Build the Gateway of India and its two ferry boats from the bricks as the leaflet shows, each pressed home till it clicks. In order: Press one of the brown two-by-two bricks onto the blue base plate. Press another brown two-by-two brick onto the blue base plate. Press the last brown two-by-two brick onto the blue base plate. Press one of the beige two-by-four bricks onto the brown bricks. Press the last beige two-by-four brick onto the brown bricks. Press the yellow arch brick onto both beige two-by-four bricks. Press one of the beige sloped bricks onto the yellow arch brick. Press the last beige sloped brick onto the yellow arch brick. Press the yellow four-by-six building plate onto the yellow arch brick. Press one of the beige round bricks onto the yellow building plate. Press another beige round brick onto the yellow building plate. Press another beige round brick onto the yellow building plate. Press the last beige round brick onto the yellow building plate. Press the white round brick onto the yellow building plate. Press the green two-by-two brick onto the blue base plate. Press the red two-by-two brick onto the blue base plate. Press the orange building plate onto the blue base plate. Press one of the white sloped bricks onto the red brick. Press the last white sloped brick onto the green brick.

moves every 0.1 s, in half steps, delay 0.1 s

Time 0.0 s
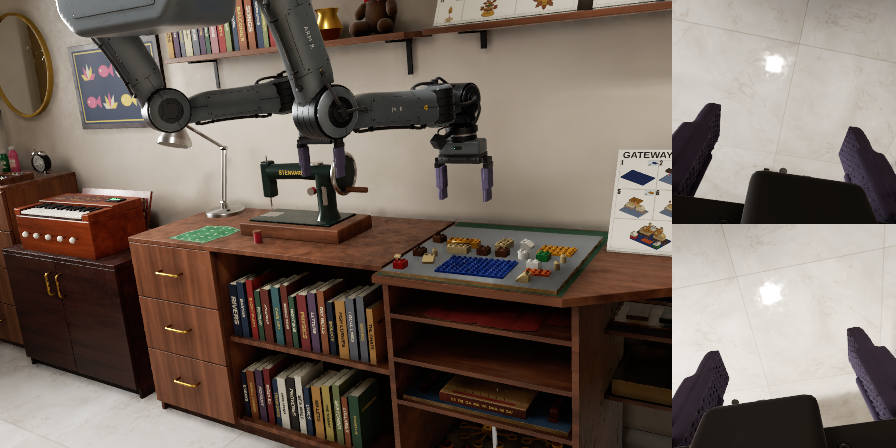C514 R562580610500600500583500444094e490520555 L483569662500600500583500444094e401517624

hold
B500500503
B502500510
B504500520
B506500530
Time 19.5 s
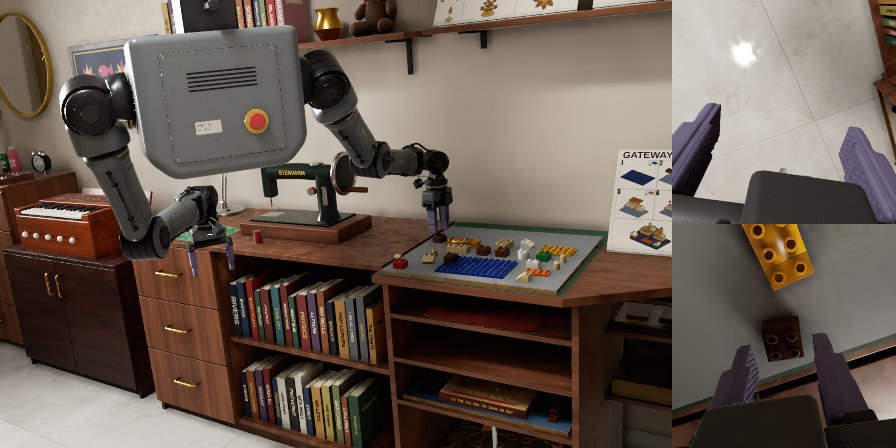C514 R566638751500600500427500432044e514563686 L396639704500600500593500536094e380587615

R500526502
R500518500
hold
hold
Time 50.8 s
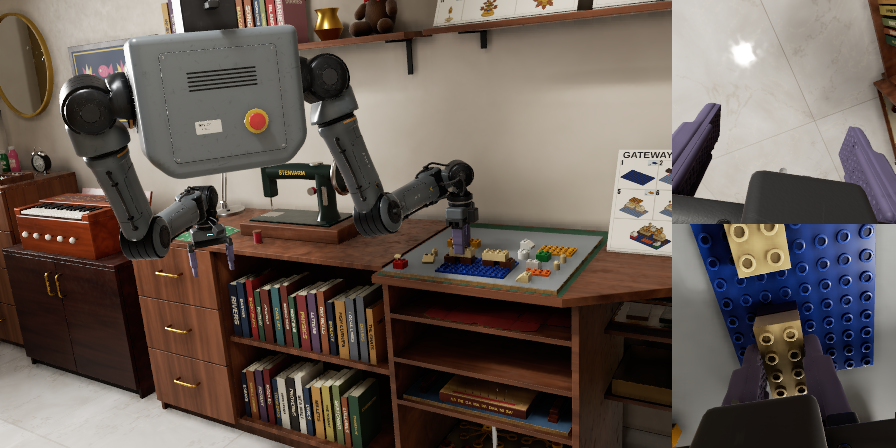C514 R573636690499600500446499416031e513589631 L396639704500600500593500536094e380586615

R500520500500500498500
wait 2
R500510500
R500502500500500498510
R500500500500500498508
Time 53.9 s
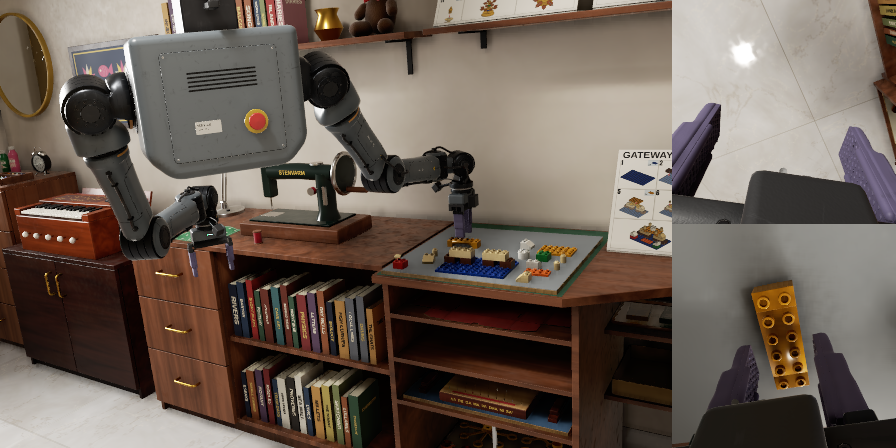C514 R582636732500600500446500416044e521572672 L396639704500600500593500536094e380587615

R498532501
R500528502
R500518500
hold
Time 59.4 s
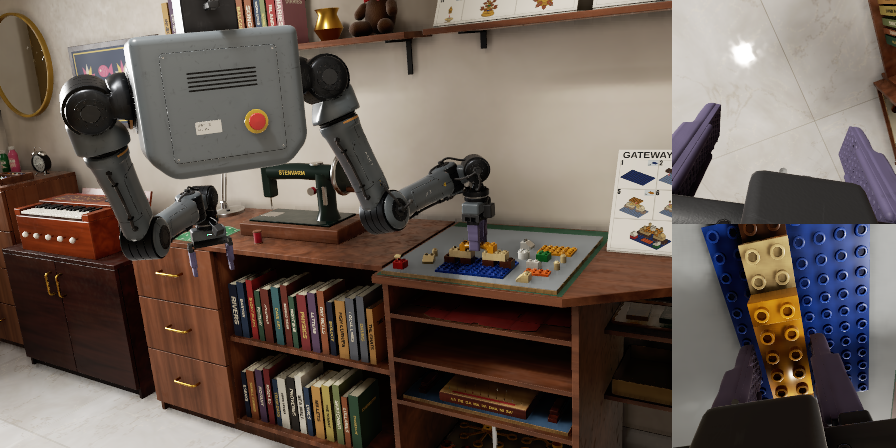C514 R582632684500600500445500416038e518588630 L396639704500600500593500536094e380587615

R503464495500500500506e523492481
R514464479e524492477
R525474459500498500500e514494477
R536488439500496500500e505498479
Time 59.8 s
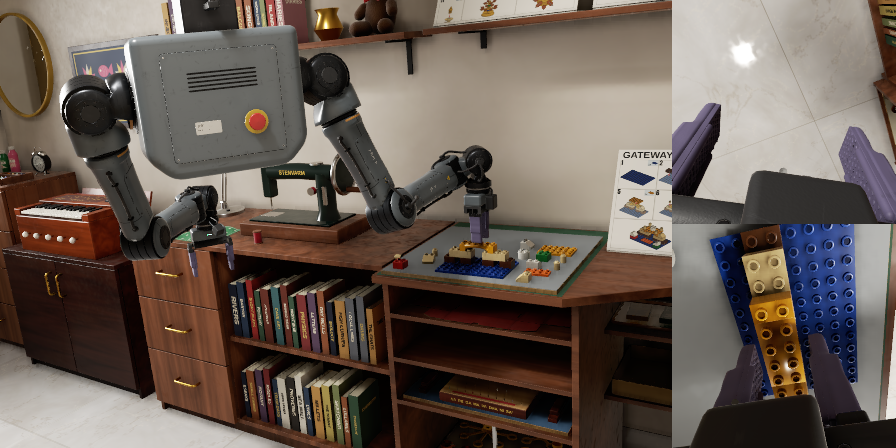C514 R586624679500600500446500416038e522587626 L396639704500600500593500536094e380587615

R543502426500496500500e500500484
R547514421500496500500
R546522423500496500500
R543530428500496500500
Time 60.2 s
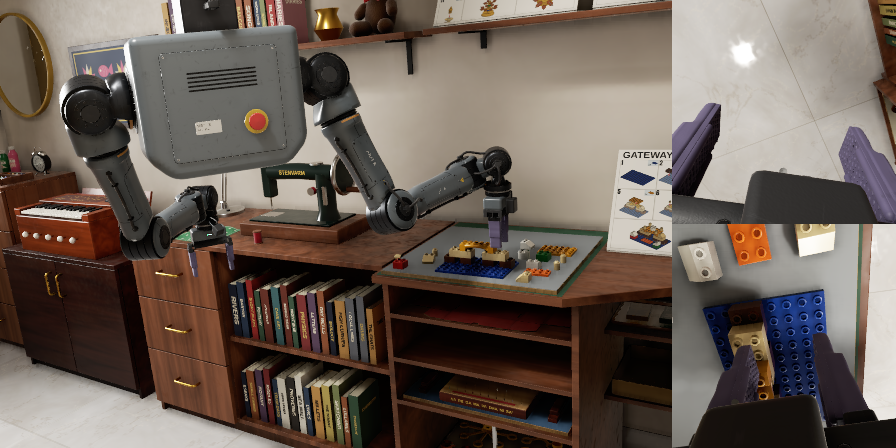C514 R595627662500600500449500414044e521587624 L396639704500600500593500536094e380587615

R539532435500496500500
R532532448
R524528461499498498500
R514522479
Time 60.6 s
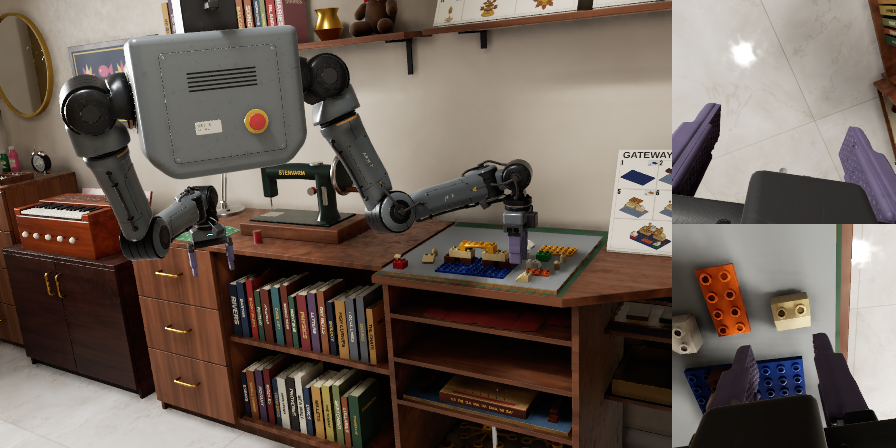C514 R603634650500600501451500413044e521587626 L396639704500600500593500536094e380587615

R506516491
hold
R500502500500500500500
hold
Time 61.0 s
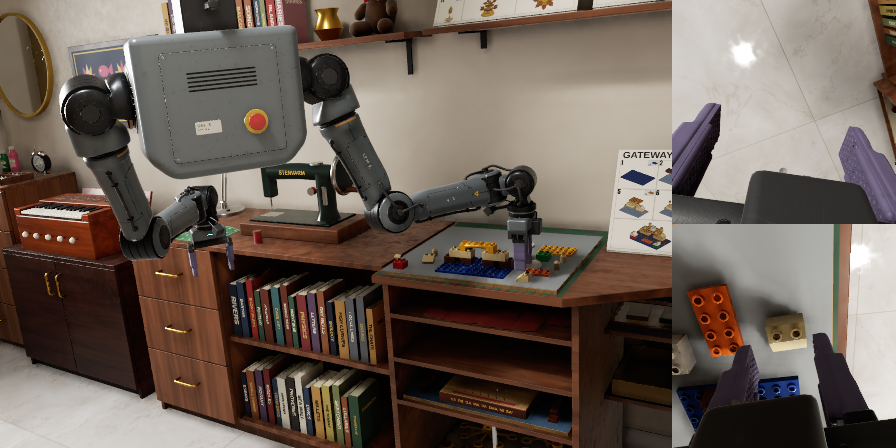C514 R603636648500600500451500413044e520587628 L396639704500600500593500536094e380587615

hold
R500514498500502500500
R499526496
R499532496
R500530498
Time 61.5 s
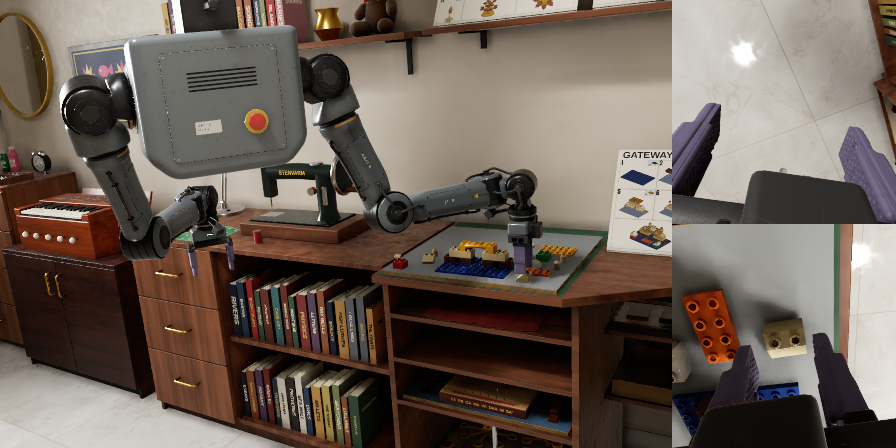C514 R603640648500600500450500413044e519588630 L396639704500600500593500536094e380587615

R500516500
R500504500
hold
R500500500500502500460
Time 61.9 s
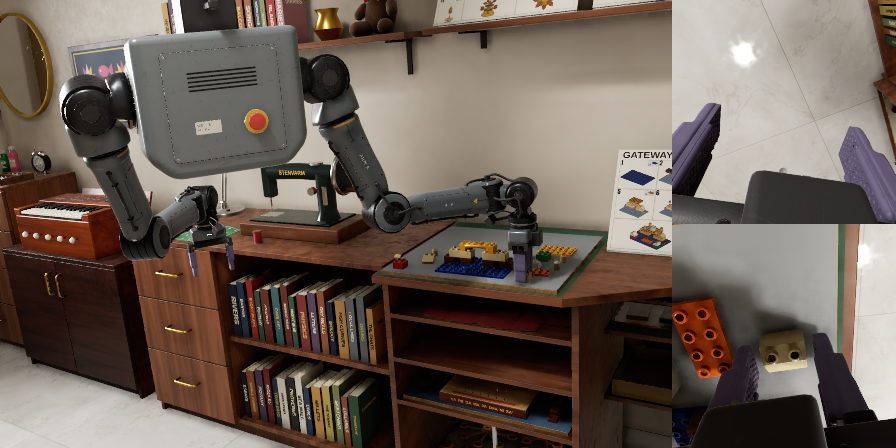C514 R603643648500600500450500413044e519588631 L396639704500600500593500536094e380587615

R500500500500500500460
R500500500500500500460
hold
R500500500500500500468
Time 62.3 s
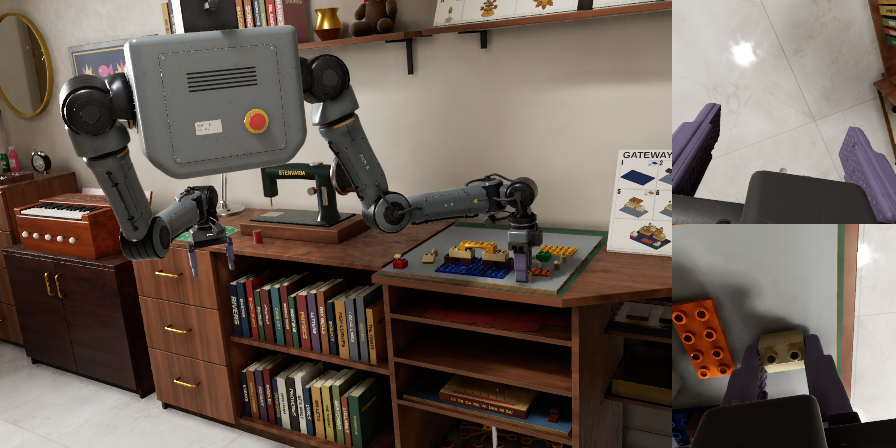C514 R603643648500600500450500413031e519588631 L396639704500600500593500536094e380587615

hold
R500496502
R497478505
R491458512
R481450526
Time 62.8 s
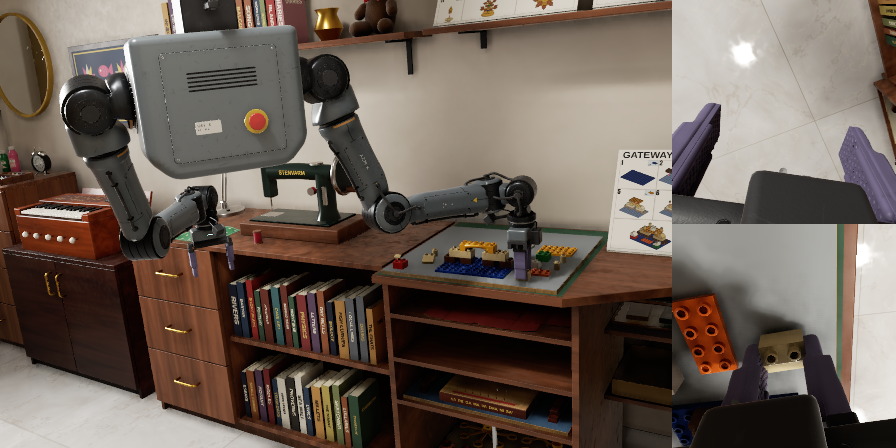C514 R603640649500600500450500413031e519588628 L396639704500600500593500536094e380587615

R469450542500502500500
R455448555
R449448564500502502500
R446454569500504502500
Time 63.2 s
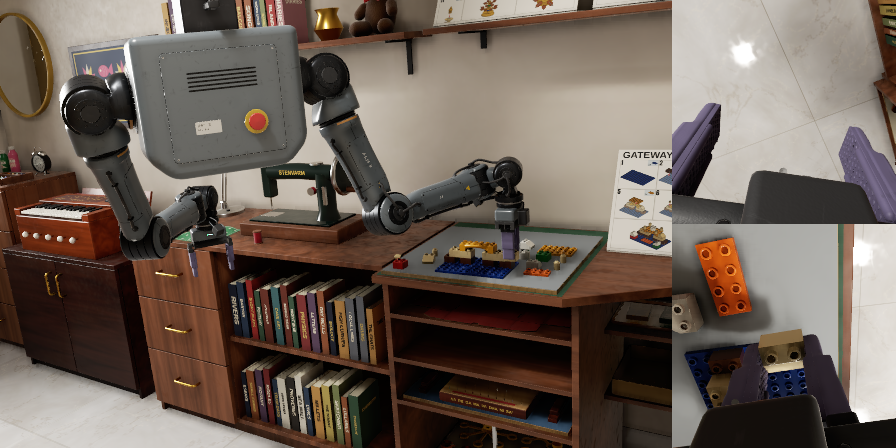C514 R595628659501600500449500414031e520587621 L396639704500600500593500536094e380587615

R445462573
R439478578502502500500e496502507
R439492580502502500500e489506520
R439500578501504502500e490506524
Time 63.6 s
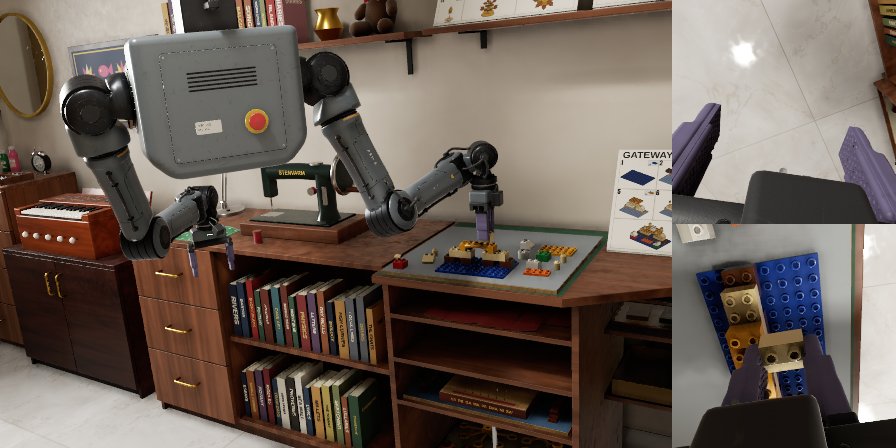C514 R582621675500600500447500415031e520587621 L396639704500600500593500536094e380587615

R445502573e494504523
R454508561500502500500e494502523
R466516545
R479530526
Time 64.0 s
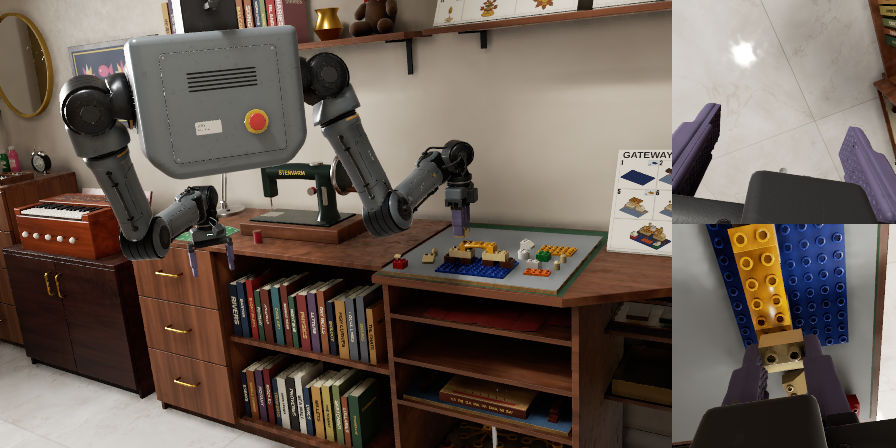C514 R571623690500600499445500416031e518588626 L396639704500600500593500536094e380586615

R491538510
R498528501
R500514500
R502506500
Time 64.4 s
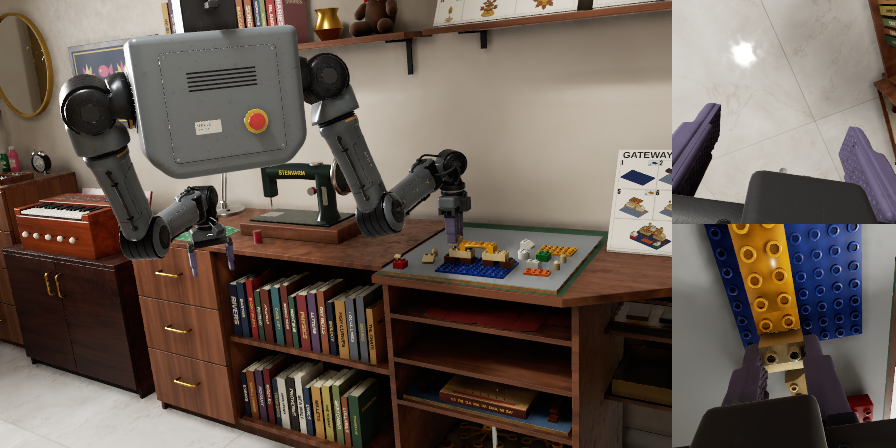C514 R568629693500600500445500416031e515589628 L396639704500600500593500536094e380587615

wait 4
R500500498
hold
R500500498
hold
hold
